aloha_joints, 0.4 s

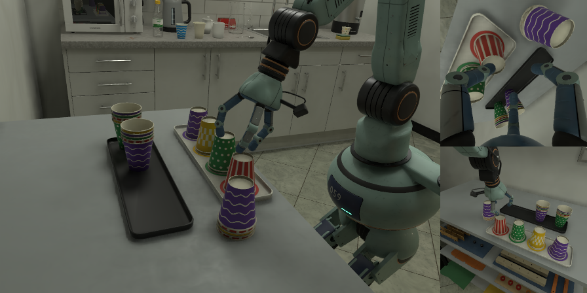R joints -9 -4 120 -6 30 4, 440 64 987, 40 4 -91, 90 14 40, 70, tips 0 -43 146, 37 21 146, -37 21 146. Torso joints 181. Base. Camera 756 667 1306, -37 -82 -44, -92 38 7
[-0.158, -0.069, 2.094, -0.098, 0.516, 0.073, 0.49, 0.000, -0.043, 0.146, 0.037, 0.021, 0.146, -0.037, 0.021, 0.146, 0.181, 0.000, 0.000, 0.000]

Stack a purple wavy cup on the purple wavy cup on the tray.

[-0.330, 0.037, 1.990, -0.137, 0.522, 0.110, 0.49, 0.000, -0.044, 0.146, 0.037, 0.021, 0.146, -0.037, 0.022, 0.146, 0.181, 0.000, 0.000, 0.000]
